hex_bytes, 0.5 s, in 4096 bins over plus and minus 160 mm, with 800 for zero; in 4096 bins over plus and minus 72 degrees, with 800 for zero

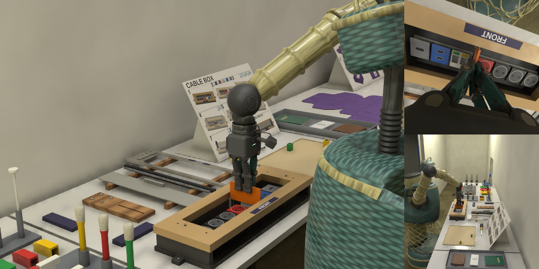R 101 598 1440, 1 100 0, -61 1 -80, 3. Base. Camera 698, -1 30 95, 100 2 0

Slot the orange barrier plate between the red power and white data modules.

7FF7F889C800800800FFF800800800
